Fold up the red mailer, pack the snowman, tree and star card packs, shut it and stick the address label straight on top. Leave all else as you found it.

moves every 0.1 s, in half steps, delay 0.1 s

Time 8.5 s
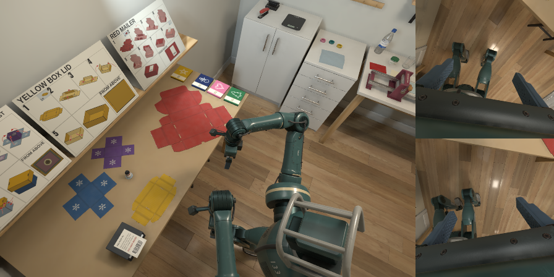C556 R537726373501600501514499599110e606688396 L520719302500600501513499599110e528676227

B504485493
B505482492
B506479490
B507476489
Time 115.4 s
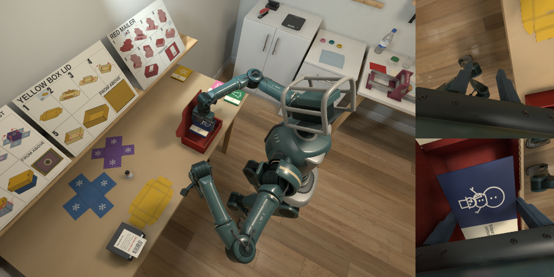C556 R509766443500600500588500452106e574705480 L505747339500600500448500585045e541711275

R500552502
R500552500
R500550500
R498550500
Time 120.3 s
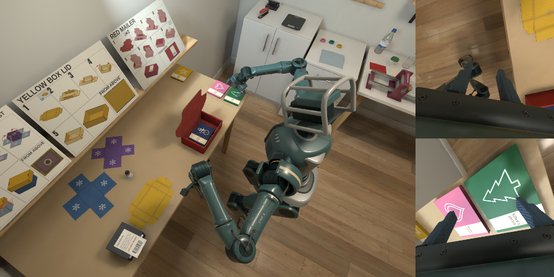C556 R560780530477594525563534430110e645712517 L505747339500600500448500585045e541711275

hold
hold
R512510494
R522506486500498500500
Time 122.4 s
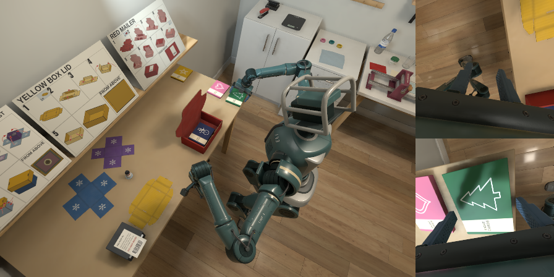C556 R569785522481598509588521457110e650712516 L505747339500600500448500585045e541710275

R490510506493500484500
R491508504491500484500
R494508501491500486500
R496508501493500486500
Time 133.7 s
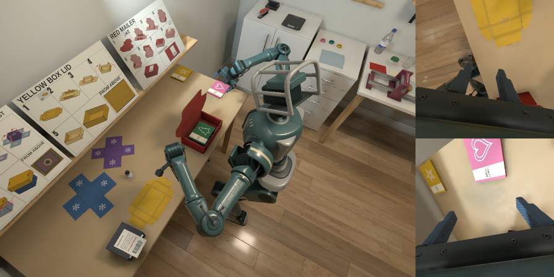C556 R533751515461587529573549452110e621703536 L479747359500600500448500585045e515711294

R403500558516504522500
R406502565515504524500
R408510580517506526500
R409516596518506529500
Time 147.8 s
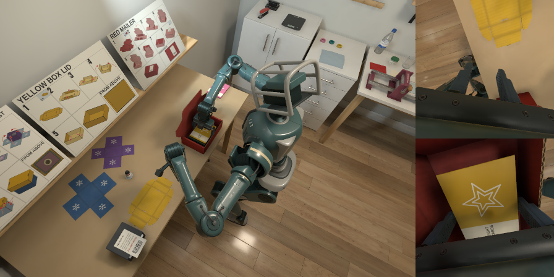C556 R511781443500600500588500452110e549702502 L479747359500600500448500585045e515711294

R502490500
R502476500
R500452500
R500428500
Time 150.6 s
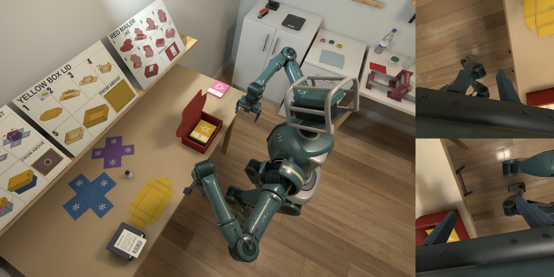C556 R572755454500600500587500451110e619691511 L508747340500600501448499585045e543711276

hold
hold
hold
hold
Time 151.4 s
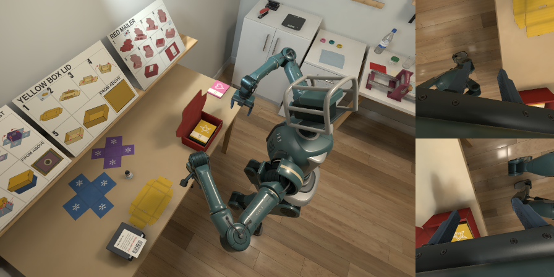C556 R558752468498600498587500450088e620694512 L500746356501600501436500576050e531701287

R408472590495502503462e477500493 L451494616504466499500
R407474588e464502488 L449492618504466499500
R402480579497500503500e445502479 L449492618505468497500
R398484563497500503500e431500468 L448494613505470497500
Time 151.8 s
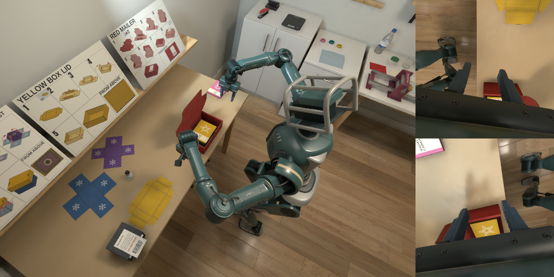C556 R541747484497600495586500449056e615694510 L491745378503600504421500561050e522693303

R393490546 L443496608504474499500
R397498530 L437498599502482500500e475492613
R433500514 L431498589502490500500e481500613
L432500575e489506606
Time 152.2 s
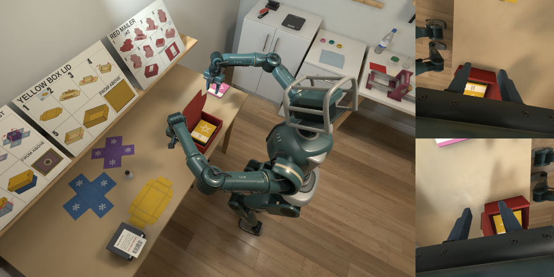C556 R520745493497600494586500449050e598695502 L479744400503600506412500548050e514690327

L457500546e492510570
R500500500 L482500516e499504524
hold
hold
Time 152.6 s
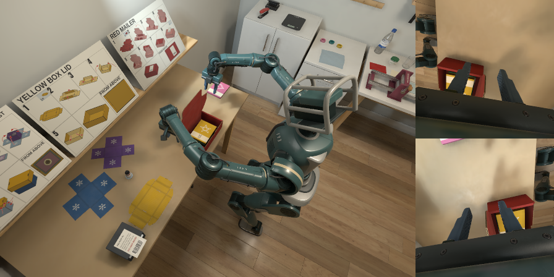C556 R519745494496600494586501449050e596695500 L471744408503600506412500547050e513691342

L500498500500500500500
hold
R498498500
R496498501
hold
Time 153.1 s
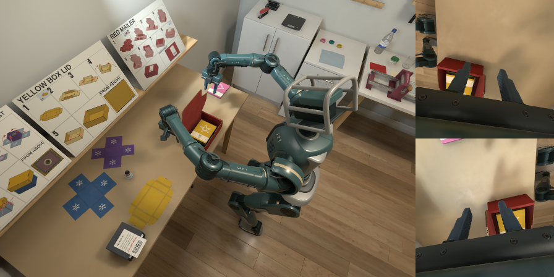C556 R519745494496600494586501449050e596695500 L471744408503600507412499547050e513691342

hold
hold
R485500476 L513500525
R468500452500502500500 L523500552
R460502440 L529500564
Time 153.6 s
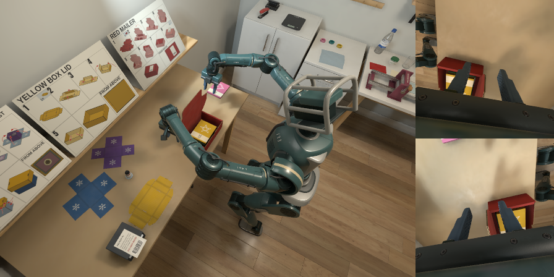C556 R517745492496600494586501449050e594695499 L472744410503600507412499547050e513691343

R463502445500502500500 L528500559
R477500464 L518500537
L507502514
R500500500
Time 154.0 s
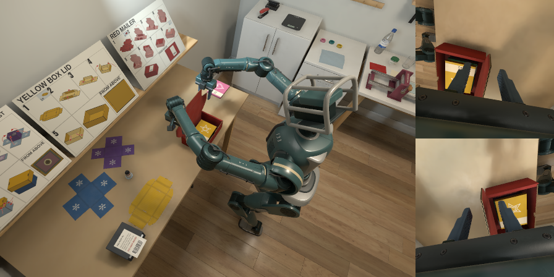C556 R510745481496600495586501448050e586695492 L477744421503600506412500547050e514691352

hold
R500500500500500500460 L500500500500500500460
R500500500500500500460 L500500498500500500460
R500500500500500500460 L500500498500500500460
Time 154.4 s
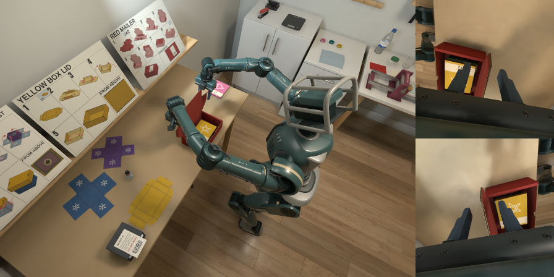C556 R510745481496600494586501448046e587695492 L477744421503600507412499547049e514691352

R500500500500500500463 L500500500500500500460
hold
hold
hold
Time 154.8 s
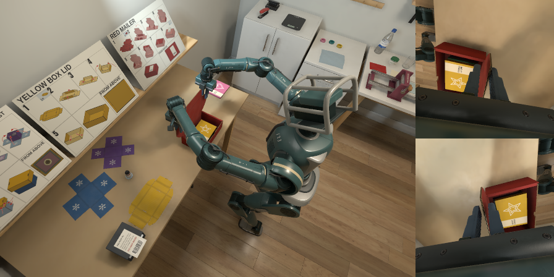C556 R510745481496600494586501448010e587695492 L477744421503600507412499547013e514691352

L500500500
hold
hold
R502500498500504502500 L502500498500496500500
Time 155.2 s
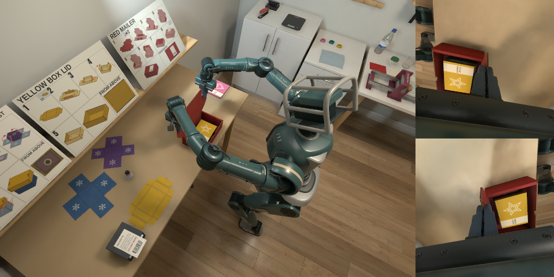C556 R510745481496600494586500448002e586695492 L477744421502600507412499547002e514691352

R510500494503526507500 L512500494502474502500
R517502487504548511500 L523500491505452507500
R520502484503558513500 L527500490506440508500
R518504482501560513500 L528502494507438506500e508474465
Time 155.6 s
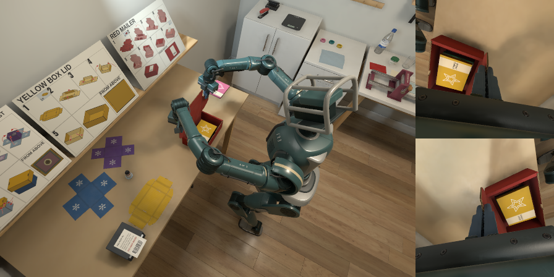C556 R513745479491600497571505430002e590694495 L480744420496599510403494525002e514689347

R517504481499562512500 L526502495507438504500e510474476
R515504481499562512500 L527502498507438504500e510476482
R511504480500560510500 L524502501510438502500e508480490
R509504479498560510500 L524502503510436500500e509480496
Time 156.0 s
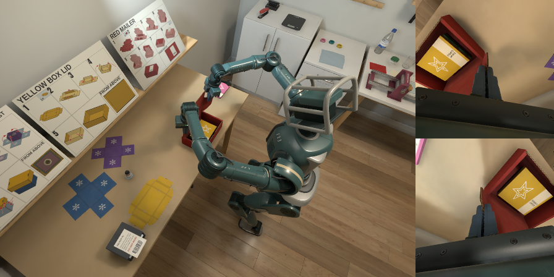C556 R516746475483598503533508406002e596691498 L486745419487598513403490480002e515684340

R507506479497562512500 L523502507510436500500e510480502
R505506479495562511500 L523502509510438500500e509480506
R502504480495560511500 L520500511511438498500e510480512
R500504480496560509500 L518500512511438496500e511480517
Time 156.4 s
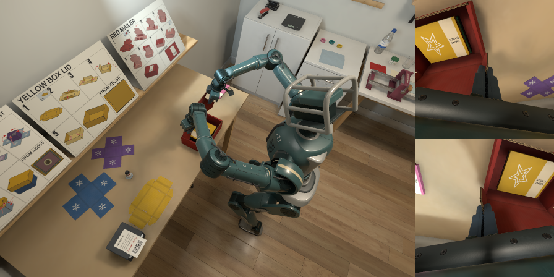C556 R518747471478597508488506401002e597688498 L490746420480597514422493438002e517680340

R496506481493560511500 L516502512511438496500
R498508481495556513500e491482484 L516502512512442501500
R505512485505536522500 L520506504516464512500
R517518487516514528500 L522512493517488524500
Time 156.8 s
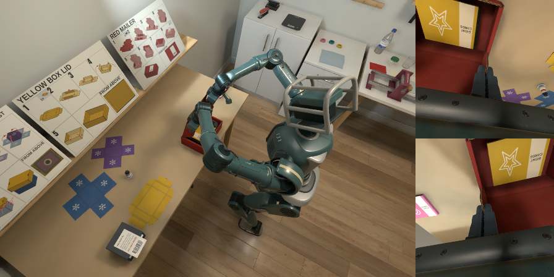C556 R518748467475596513450498414002e596685496 L494747423474595514455501411002e520676343

R523522491520504531500 L525516487516498530500e508486475
R523526491520502531500 L525520489516500530500e499500477
R520528492520502531500 L521522490518500529500e492516482
R518530494522502530500 L521522490518500529500e485528484
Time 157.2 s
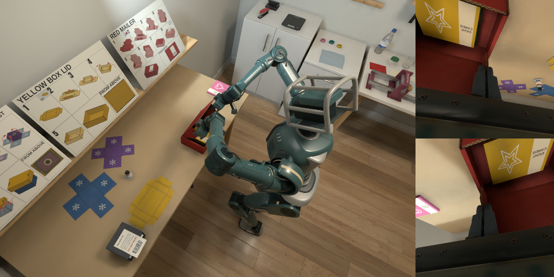C556 R523753464451583526448496415002e601681498 L499752420450583526456502410002e521674338

R516532493522502531500 L518522492518500529500e477540491
R515534495520502531500 L518524494518500529500e472548496
R513534497522502531500 L516524493518502529500e476546507
R511534496522502531500 L516526493520502529500e480544518
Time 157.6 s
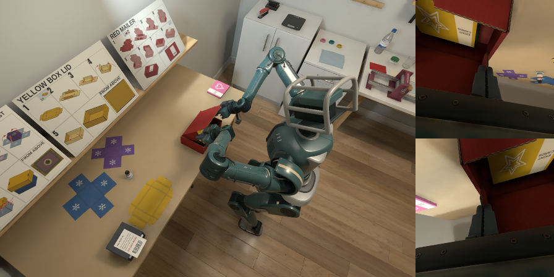C556 R526758462436569534449495414002e599683497 L502757418434568533456502410002e517681338

R507534497522502531500 L515528495520502529500e481546529
R504534499520504529500 L515528497519502527500e483548531
R502522500512504519500 L510516500513504515500
R499508504507504506500 L506502501503504503500
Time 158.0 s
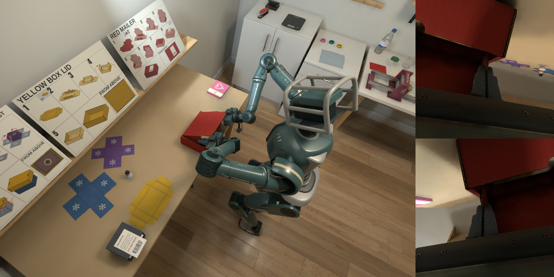C556 R529764460423549541451494413002e591690494 L504763417422548540456504410002e513691344

R494490507501502488500 L502486502490506490500
R492480510497500475500 L495476503482508480500
R487474513495498468500 L493470505479508473500
R487476511492498470500 L493472505481506473500
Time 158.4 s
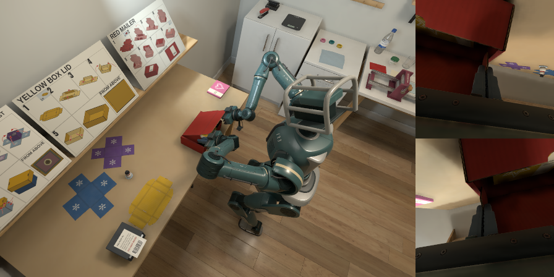C556 R528761461428558538452497413002e593688495 L503760417427557538454501411002e514688342

R490486508496502483500 L497480505489506483500
R495496505501502494500 L501492504497504493500
L502496502
hold
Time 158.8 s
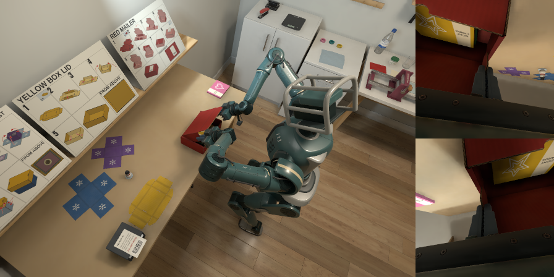C556 R527758462434567534453499412002e598683497 L502757417434567535453499412002e516682337

R497502503502502498510 L504496501500504498540
R497500503 L504496501500502498540
R502494500 L506492499500502500540
R516472491504500501500e508476492 L516476491500502500540
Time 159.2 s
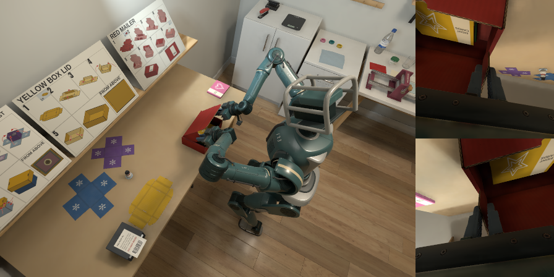C556 R527759462435568535452499412012e598683497 L503757417435567535453500412016e516682337

R531452489504496499500e528460496 L523458479498506500540
R542448505500480490500 L505460458497520497540e517494407
R547458529498462481500 L478476442493534494540e518532356
R543470538497452479500 L454496439492542488532e527550350
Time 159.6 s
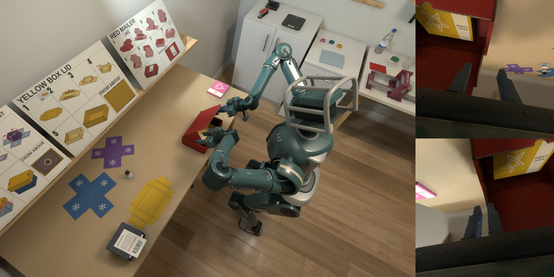C556 R534749462435570529461502408012e606677498 L505750411439568541444499417052e519679327

R536478539495450478500 L445508445491542484500
R532480532496450472500 L435514461493534476500e524532428
R529476517501448467500e558508515 L423520489492514461500e492530490
R528472496504446462500e517510508 L415526514491496451500e463528545
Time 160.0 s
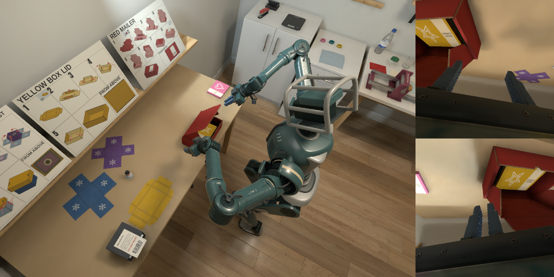C556 R542743469444583501502503400012e633678508 L490751402465580550425509434079e523690303

R524472475510446457500e477496495 L420530535490484442500e452520586
R521470462512448454500e448476478 L431530550488476442500e451518610
R519470453512450454500e432468466 L445528563489474446500e455522625
R515470452512452456500e425470459 L463530576490478455500
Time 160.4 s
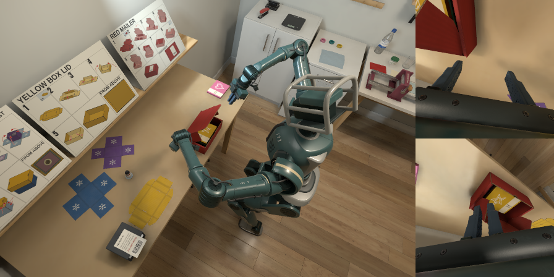C556 R546737464470595493536504407012e628676507 L476756410491591541441529424079e516693318

R508470446508450455500e414476452 L489530588491486467500
R495470441502448455500 L514528593490494479500
R478470436490450455500 L530526595492498490500
R462472434479452456500e387514429 L536526594493502494500
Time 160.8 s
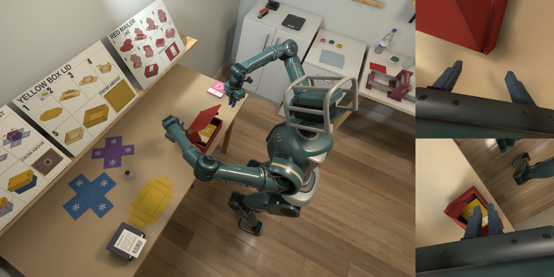C556 R546731453505600491567490427012e611671497 L475762429509593535455535418079e511699344

R449474433472454459500e387526419 L535524590493502496500
R445476434471460463500 L536524588493502496500
R463486457481476477500 L535524590493502494500
R485496484492490492500 L536524588493504494500
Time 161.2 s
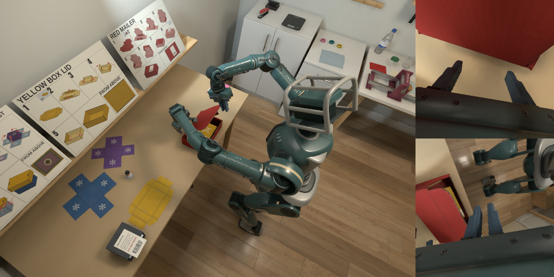C556 R536725439537591480578458455012e587677480 L483768448513595530455532417079e514704366

R500500502 L526516559
L509506523
hold
hold
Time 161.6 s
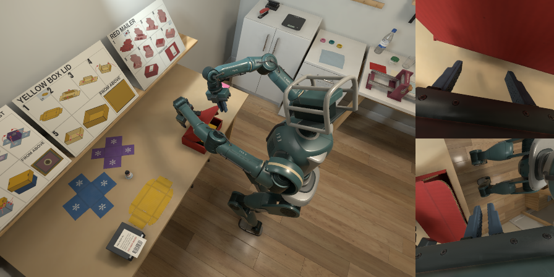C556 R535725438539590479579456457012e583679477 L487770459515595527454531417079e521711382

hold
hold
R492520506498498498500 L510512492500498500500
R485540513497496495500 L522522486500496500500
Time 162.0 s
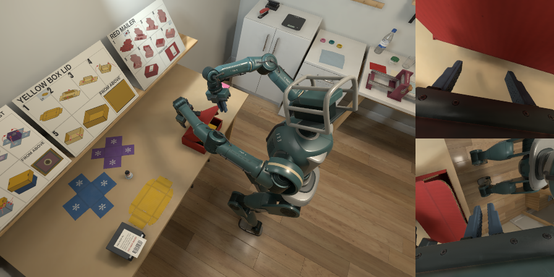C556 R535726439539590479579456458012e583680477 L488771458515595527454531417079e520710380

R478542514497498495500 L523524487500496500500
R481532512 L519518490
R495528505 L512510494
R507528497
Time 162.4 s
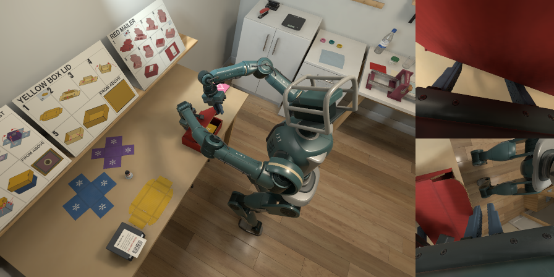C556 R532733441541588478578453459011e580685477 L491775456514595528456531416079e517709375

R510534494
R512536494502500500500
R512536494503500505500
R512538494505500507500
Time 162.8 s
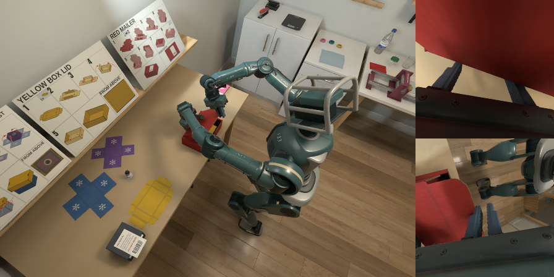C556 R535738439542588478578453459010e581686479 L491775456513595528456531416079e517709374

R514546493506500512500e516492518
R512558494509500516500
R509562496510500519500
R505562497510500519500
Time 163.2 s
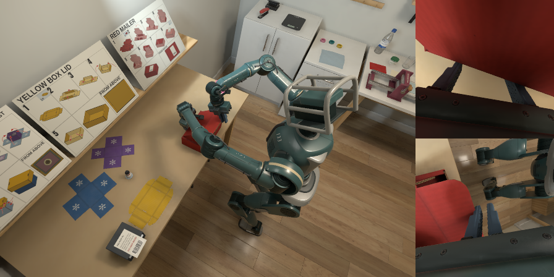C556 R539747437534592482582462458011e584685483 L491775456513595528456531416079e517709374

R498560502509500516500
R488558508507500516500
R477552513507502514500
R467544517507502514500
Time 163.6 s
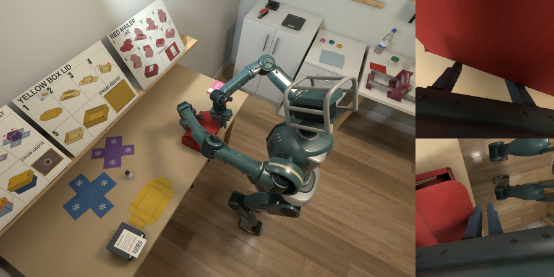C556 R538760438523596488586474456011e585686485 L491775456513595528456531416079e517709374

R458534521509500516500
R456526523509500516500
R472514516506500512500
R490504506
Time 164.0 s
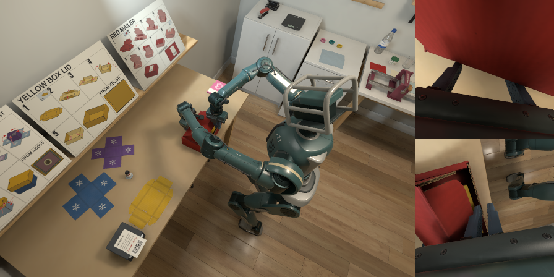C556 R530766442513599493588485454011e583689484 L491775456513595528456531416079e517709374

R514490493498500498500
R530476484497500495500e512478503
R535466483497500495500
R534460485
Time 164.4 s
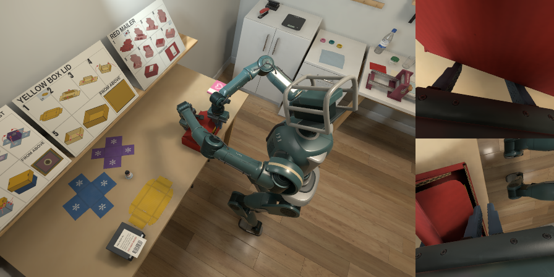C556 R534763440514599492588484455012e584687485 L491775456514595528456531416079e517709374

R530456486
R528452486500500498500
R537444480499500496500
R542434477497500493500
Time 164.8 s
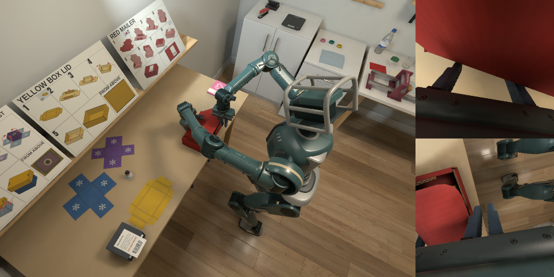C556 R541752436516598492587482454012e589680486 L492775456514595528456531416079e517709374

R530424484497500493500
R513426495e518468492
R502452498
hold
